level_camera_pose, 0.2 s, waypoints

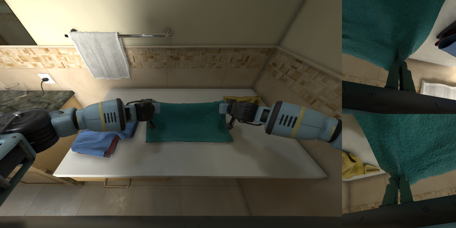R 291 436 485, 0 59 80, -100 0 0, 6. L -108 437 488, -1 59 81, -100 -1 0, 4. Base. Head 0 46. Camera 1329, 0 72 70, 100 0 0
R573609371500559580400500500006 L473609372499559581400499500004 B500500500 E500500

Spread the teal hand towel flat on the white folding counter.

R573612375500560580400500500007 L473612376499560580400499500000
